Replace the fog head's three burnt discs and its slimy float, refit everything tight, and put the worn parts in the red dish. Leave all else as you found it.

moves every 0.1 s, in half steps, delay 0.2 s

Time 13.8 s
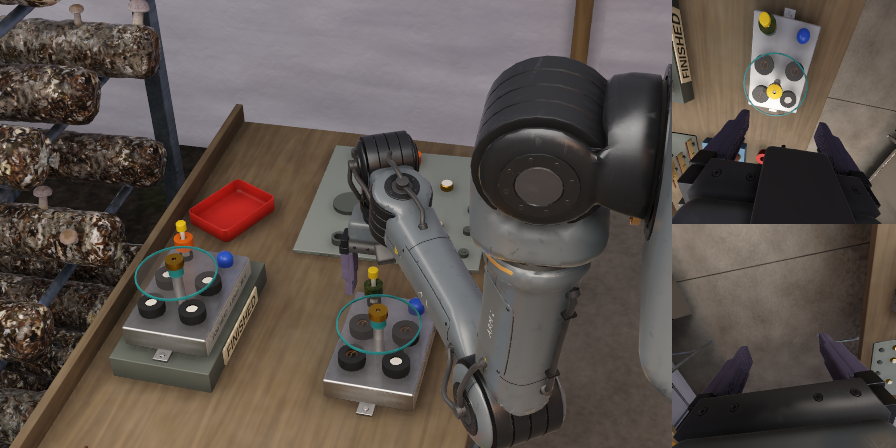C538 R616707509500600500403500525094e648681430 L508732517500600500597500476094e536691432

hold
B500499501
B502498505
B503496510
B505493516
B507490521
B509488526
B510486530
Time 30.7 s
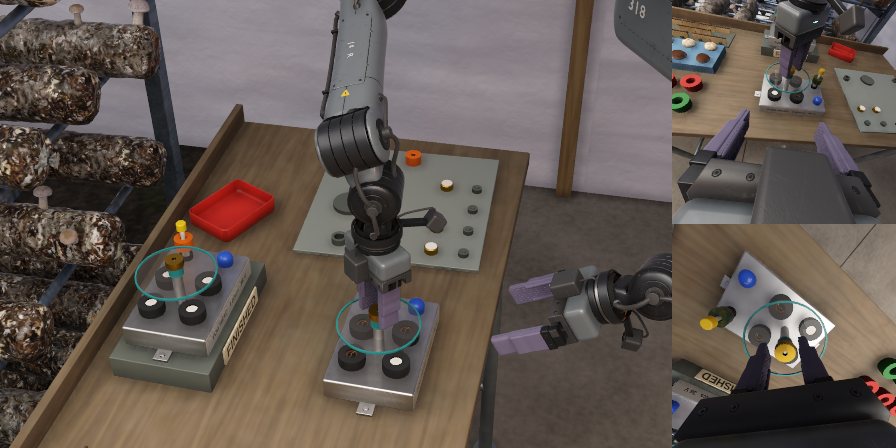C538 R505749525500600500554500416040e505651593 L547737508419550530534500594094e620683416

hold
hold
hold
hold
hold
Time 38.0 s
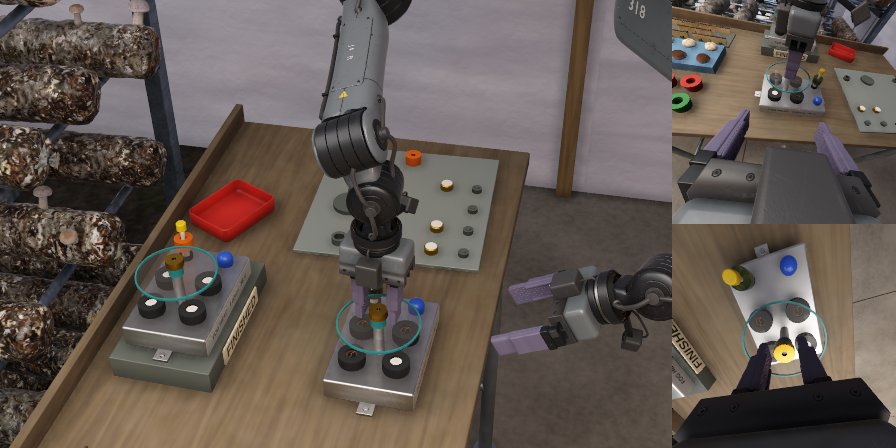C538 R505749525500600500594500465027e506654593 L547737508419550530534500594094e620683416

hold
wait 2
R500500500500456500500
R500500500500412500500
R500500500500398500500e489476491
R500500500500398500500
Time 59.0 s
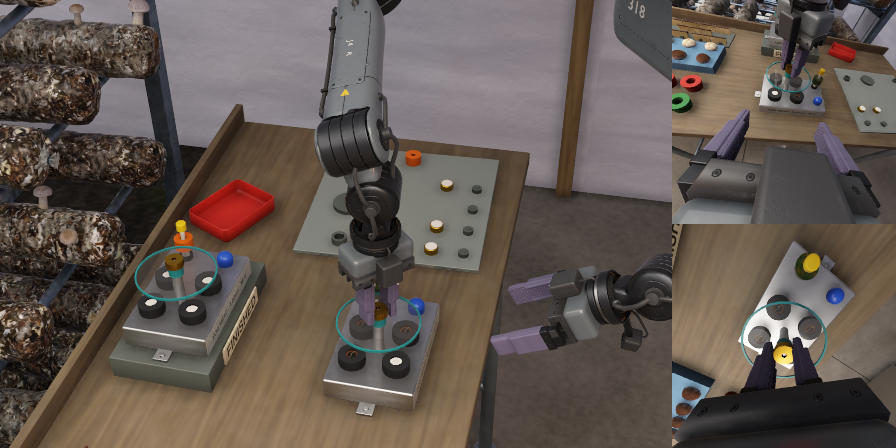C538 R505749525500600500575500566025e503647591 L547737508419550530534500594094e620683416

R504500500500394500500
R504500502500392500500e491470480
R504500502500392500500
R504500502500394500500
R504500502500394500500
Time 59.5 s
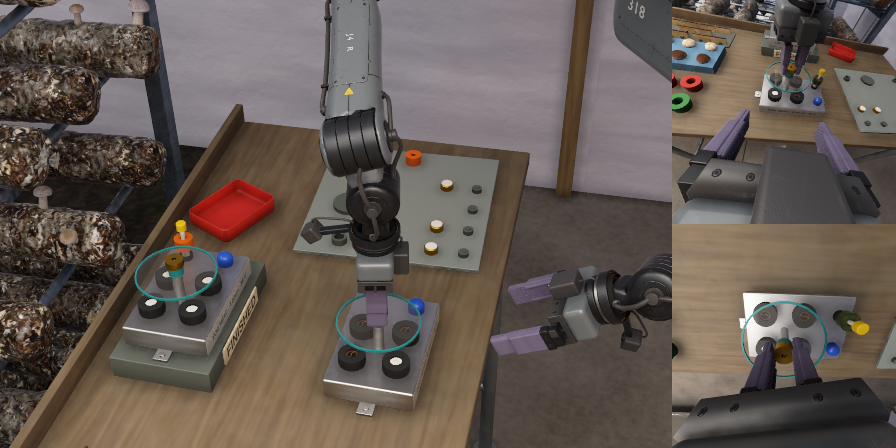C538 R504749525500600500484500599025e501639586 L547737508419550530534500594094e620683416

R504500504500394500500
R502500504500394500500e495466478
R502500504500392500500e497480486
R502500504502394500500e500494496
R502500504500394500500e500500500
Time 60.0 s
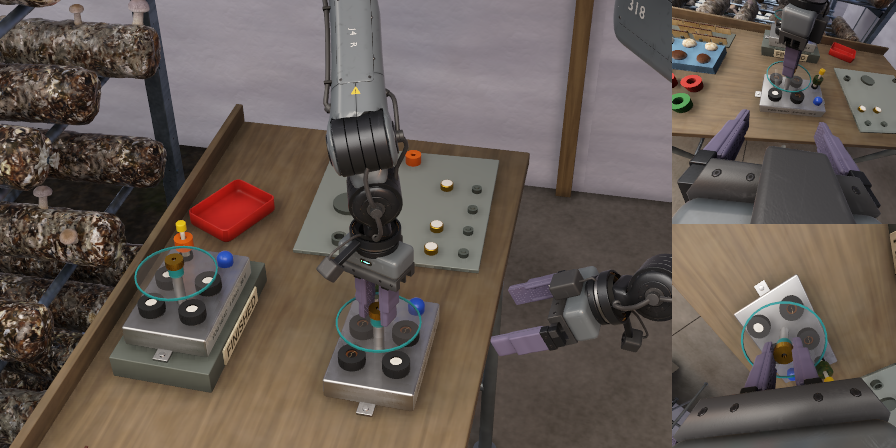C538 R505749525500600500408500538025e500632582 L547737508419550530534500594094e620683416

R500500506500392500500e500502502
R500500506500392500500e500500498
R500500504500394502500e500500502
R500500504500394502500
R498500504500394500500
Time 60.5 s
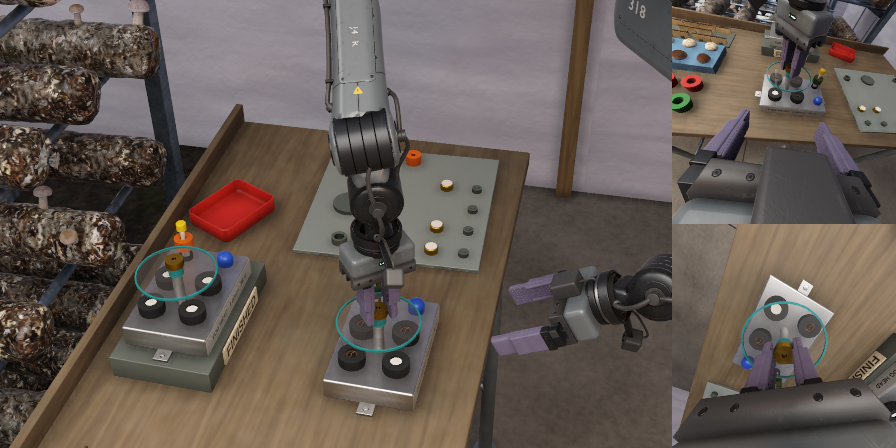C538 R505749525500600500419500442025e500632582 L547737508419550530534500594094e620683416

R498502502500402500500
R498502502502438502500
hold
hold
hold
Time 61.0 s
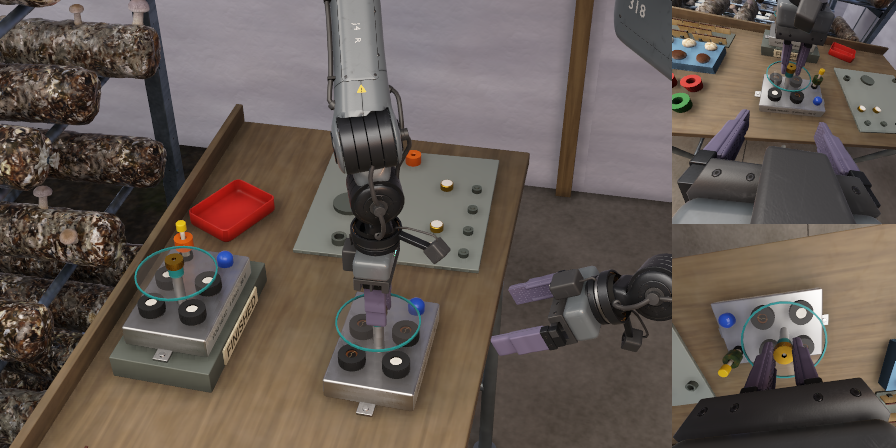C538 R505749525500600500483500401025e500627578 L547737508419550530534500594094e620683416

R498494502500488500500
R498484504500478500500
R493462512502498500500
R486442527502522500500
R471444552500532500500
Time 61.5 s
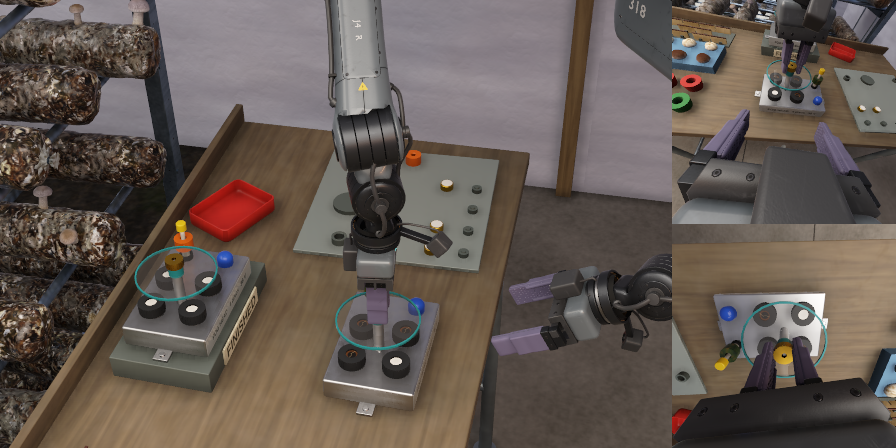C538 R505747526500600500492500400025e499624579 L547737508419550530534500594094e620683416

R460460576500534500500
R457478589500536500500
R459492593500536500500
R463504596500534500500e516512599
R470510600500532500500e524524597
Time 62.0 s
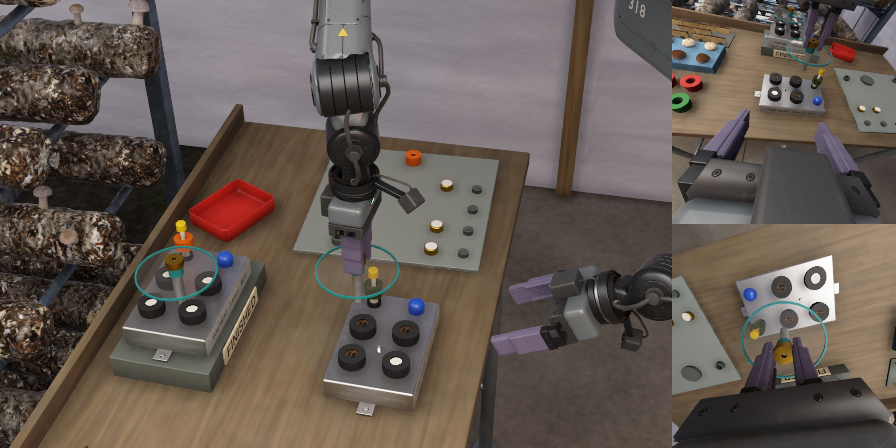C538 R496736544500600500462500407025e500617602 L547737508419550530534500594094e620683416

R478514601500534500500
R484516599500534500500e535520588
R490520601500534502500e541526586
R496520602500534502500
R502522600500534500500
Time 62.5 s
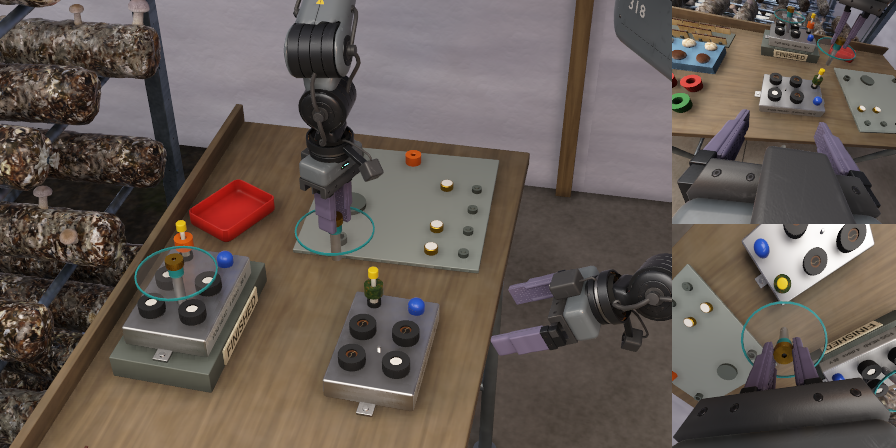C538 R489740571500600500435500424025e509623627 L547737508419550530534500594094e620683416

R506528598500534500500e548522565
R507536582500534500500e541528550
R508540564500532500500
R502532532500518500500
R501520510502506500500
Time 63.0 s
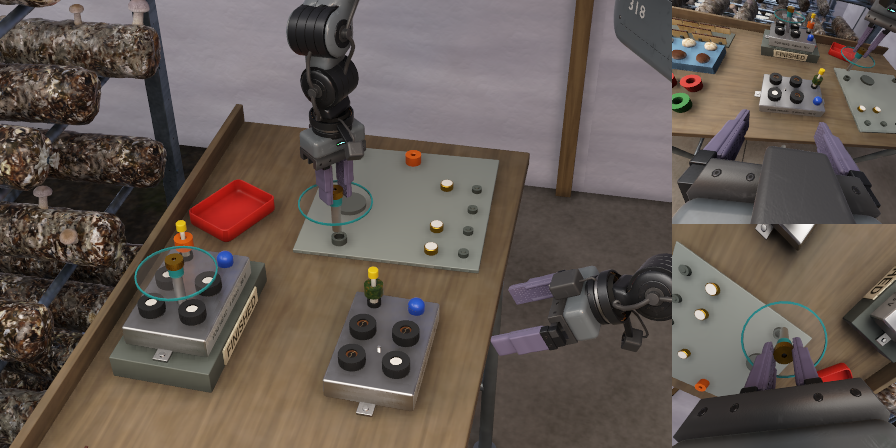C538 R490748597500600500414500450025e520628643 L547737508419550530534500594094e620683416

R498512498
R498506498
hold
hold
hold
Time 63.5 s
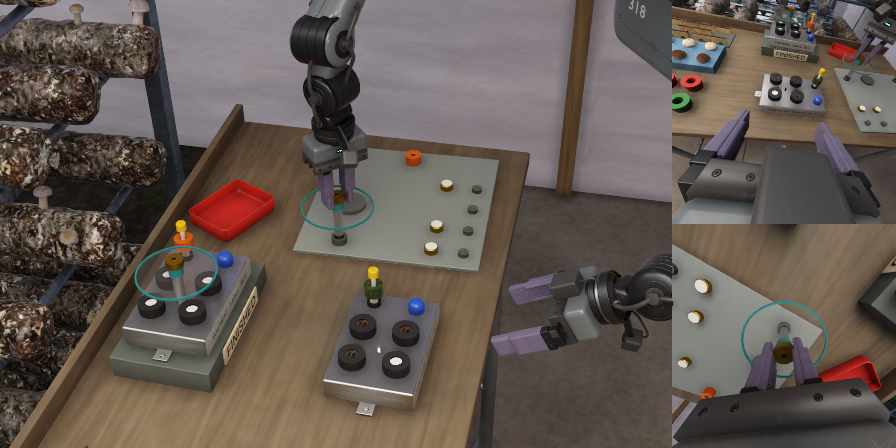C538 R490753599500600501411500454025e519630642 L547737508419550530534500594094e620683416

R500504500
R500508500
R500516500
R500520500
R500516500
R500510502
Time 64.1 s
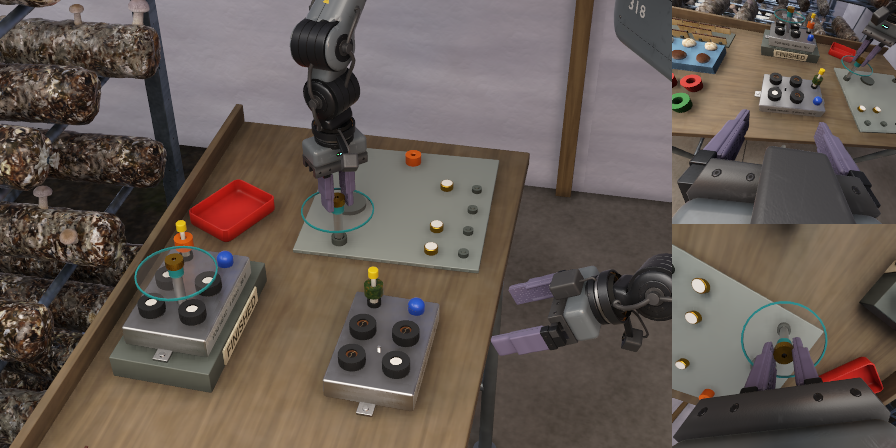C538 R490755599500600501411500454025e518631640 L547737508419550530534500594094e620683416

hold
hold
hold
R500502500500500500514
hold
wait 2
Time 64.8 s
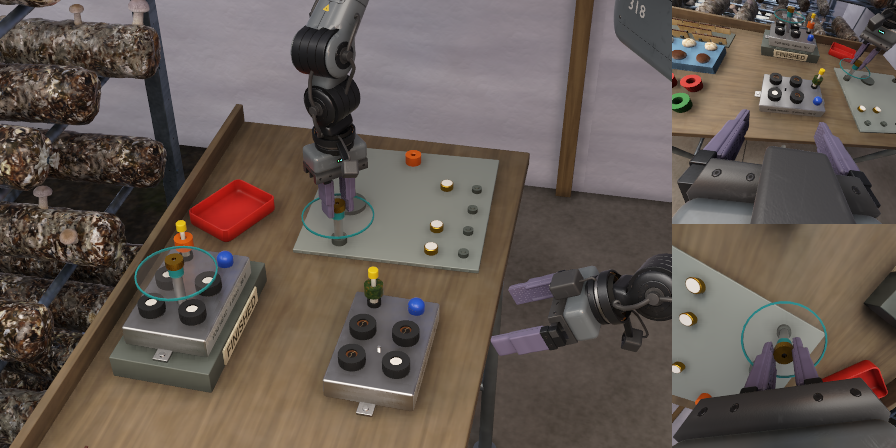C538 R490757599500600501411500454025e518632640 L547737508419550530534500594094e620683416

hold
hold
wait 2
R500494500
R500486500
R500478500
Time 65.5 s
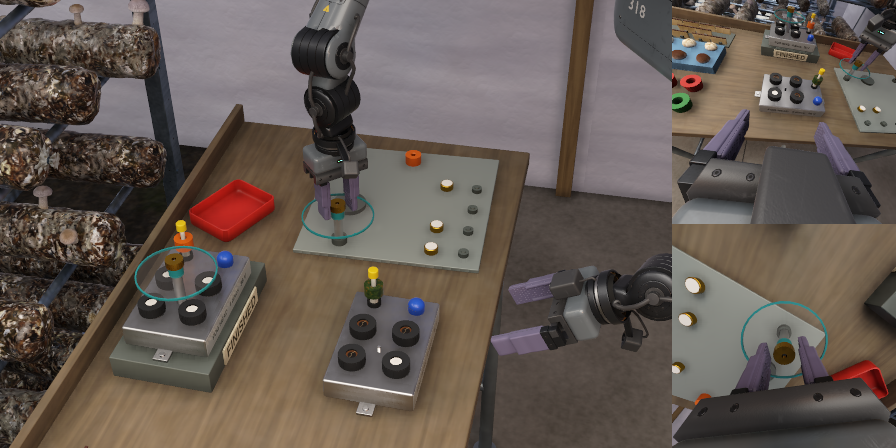C538 R490757599500600501411500454039e518632640 L547737508419550530534500594094e620683416

R500472496500500500512
R501462476
R503456450
R503466422
R506478403
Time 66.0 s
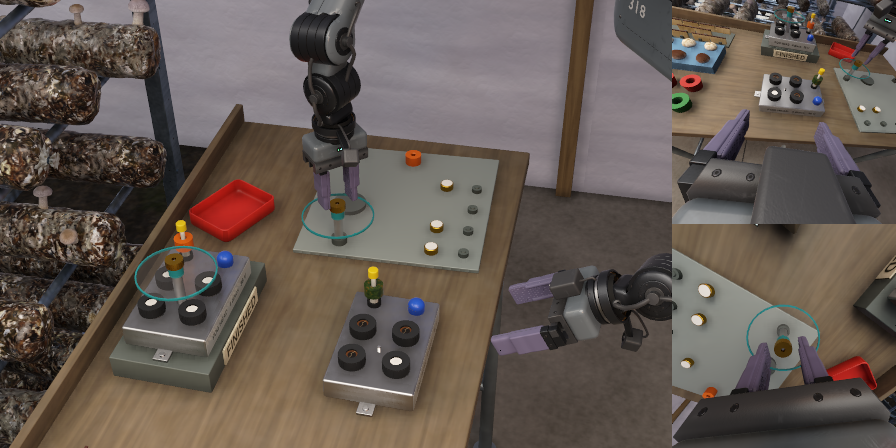C538 R490748594499600500411500454046e518628641 L547737508419550530534500594094e620683416

R506490393
R508496393e456508424
R508500393e457510414
R506502393e463510414
R506506395
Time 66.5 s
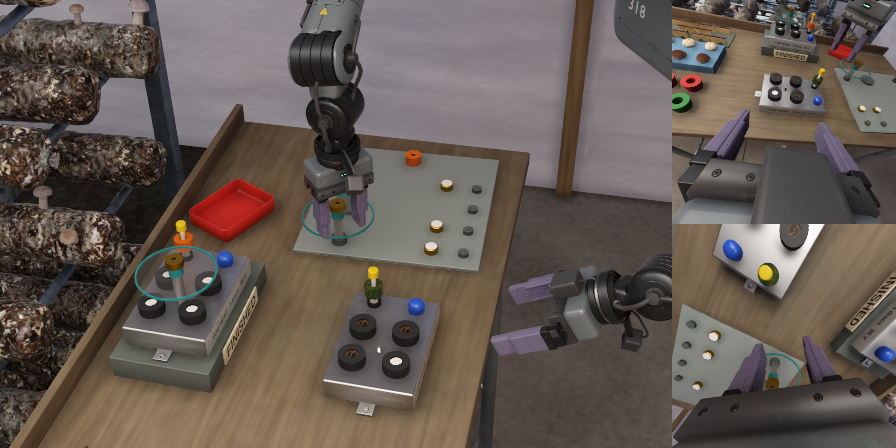C538 R492745566500600501411500454051e507630622 L547737508419550530534500594094e620683416

R506508393
R506512393
R506518395
R506526399
R506536403
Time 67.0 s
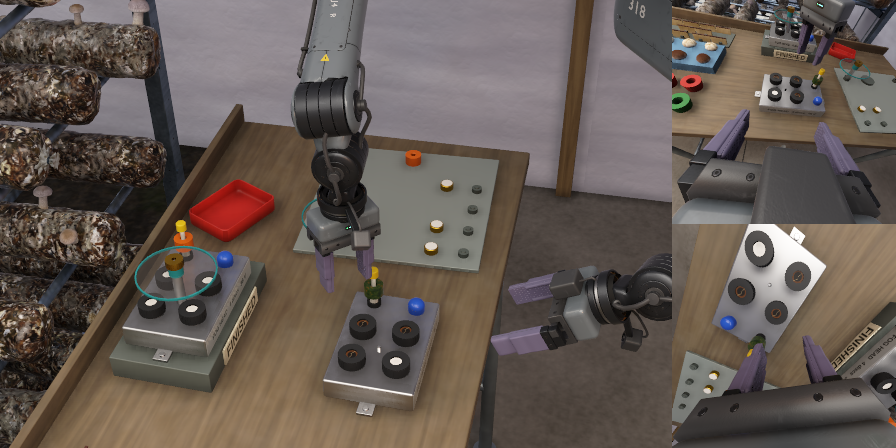C538 R494748537500600501411500454051e501636596 L547737508419550530534500594094e620683416

R506548426
R503554452498508500500
R501536480498546500500
R500512496500586502500
R498500502500604502500
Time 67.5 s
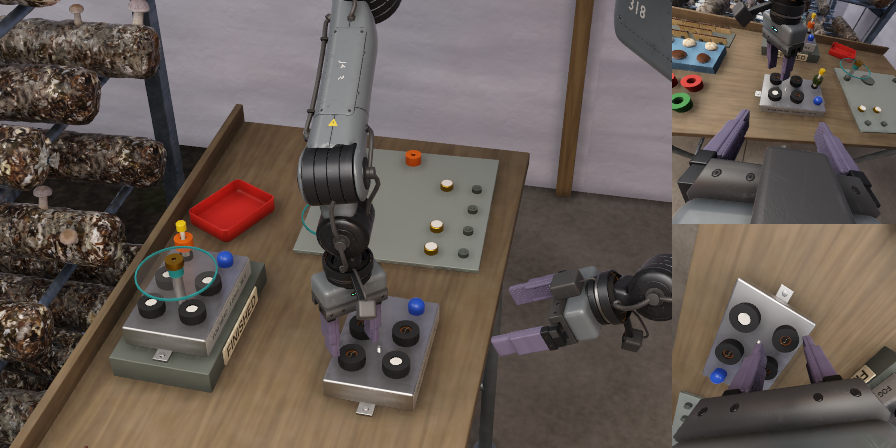C538 R495759519500600500405500468051e504647578 L547737508419550530534500594094e620683416

R500500500500606500500
R500500500500608500500
R500500500500608500500
R500500502500608500500
R500500500500608500500
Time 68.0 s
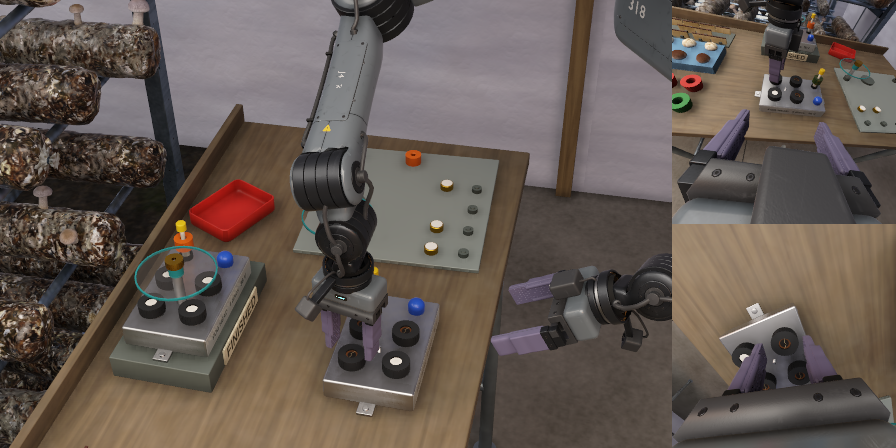C538 R495759519500600500422500563051e507655582 L547737508419550530534500594094e620683416

R500500498500608500500
R500500500500608500500
R500502502500608500500
R500502500500608500500
R500500500500608500500
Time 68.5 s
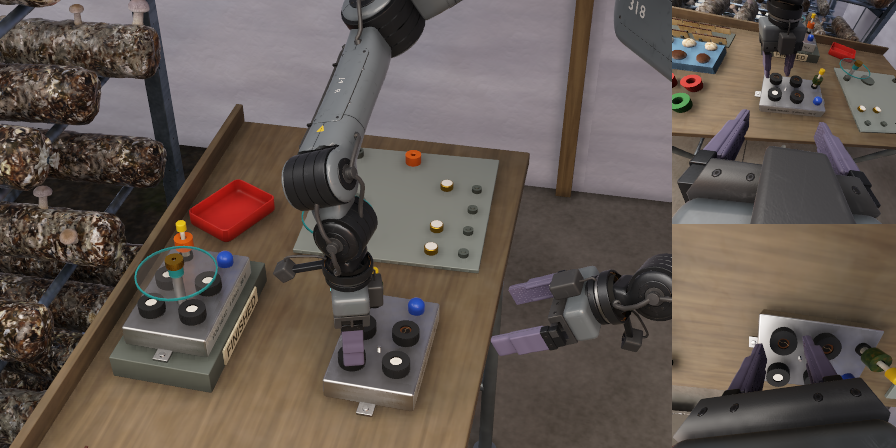C538 R495759519500600500514500599051e511663585 L547737508419550530534500594094e620683416

R500500500500608500500
R500500500502608500500
R500500498500608500500e512518499
R500500498500608500500
R500500502500608500500
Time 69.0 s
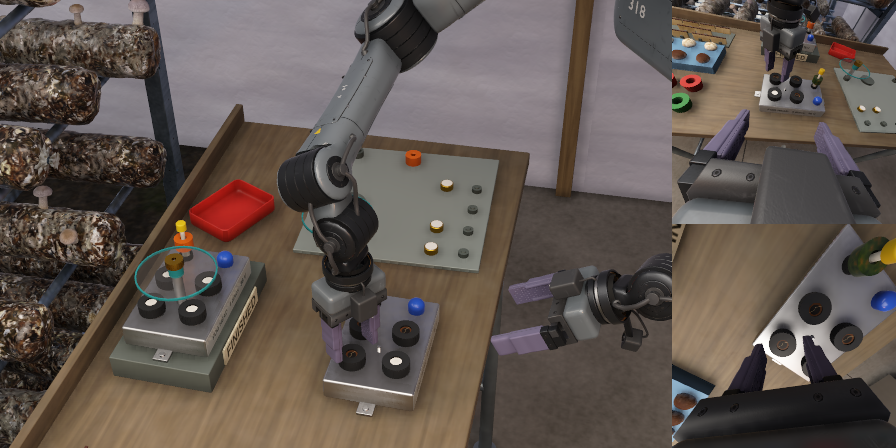C538 R495760519500600500592500539051e515669586 L547737508419550530534500594094e620683416

R500500500500608500500e510514501
R500500500500608500500e506506500
R498500498500608500500e502502498
R500500498500608500500e502502498
R502500500500608500500e500500500
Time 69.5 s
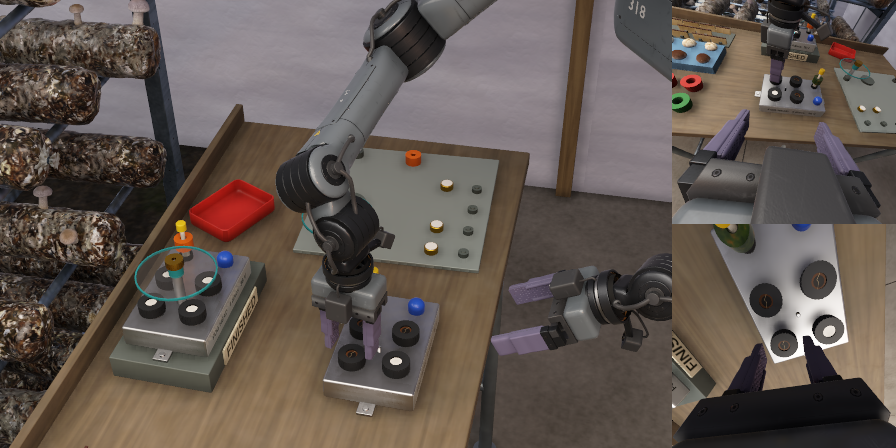C538 R495760519500600500581500441051e518672587 L547737508419550530534500594094e620683416

R500500500500608500500
R500500500500608500500
R502500500500604500500e514516499
R500500502500580500500
R498500500500554500500
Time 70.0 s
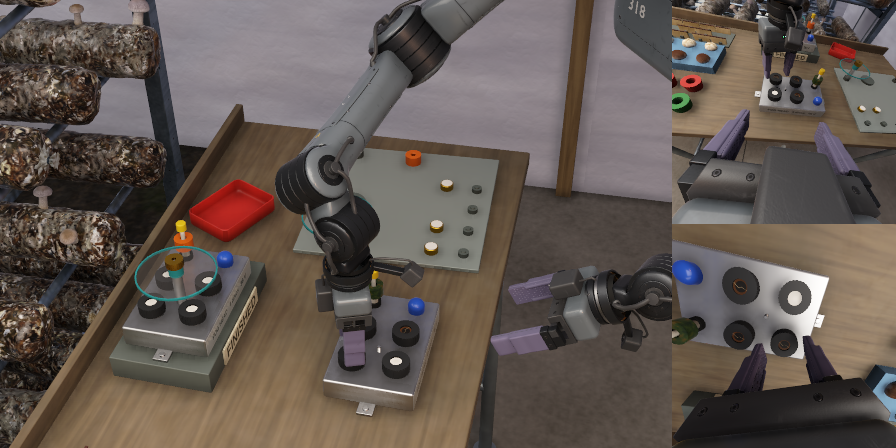C538 R495760519500600500493500400051e520675586 L547737508419550530534500594094e620683416

R500500500500542500500
R500500500500540500500
R500500498500540500500e535536490
R500510500500528500500e549548487
R504528504e536532494
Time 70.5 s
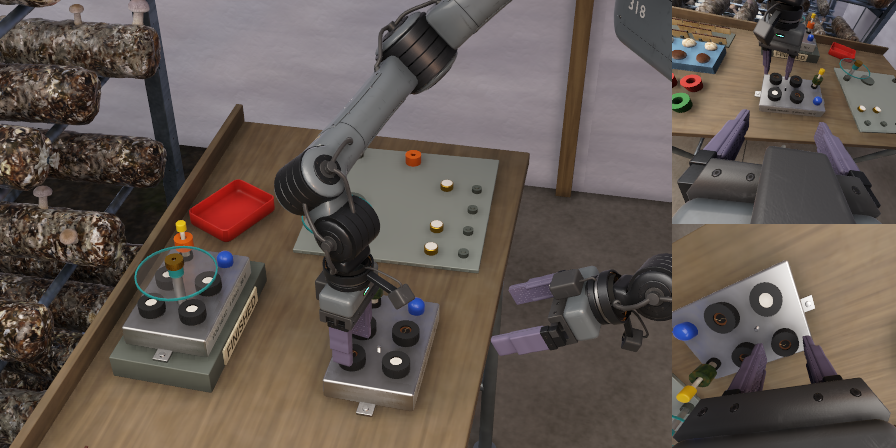C538 R494759519499600500450500413051e524680585 L547737508419550530534500594094e620683416

R498526502
R498516500
R500508498
hold
R500500500
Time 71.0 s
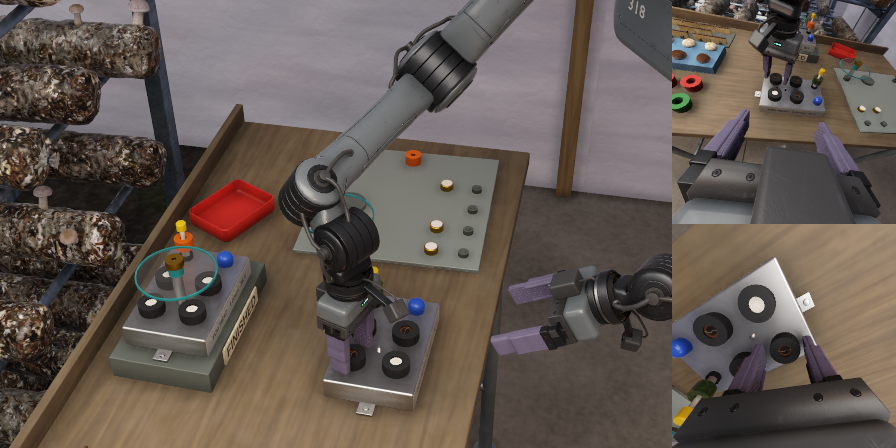C538 R495764519500600500446500416051e529684584 L547737508419550530534500594094e620683416

R498500500500500500460
R500500500500500500460
R500500500500500500460
hold
R500500502500500500460
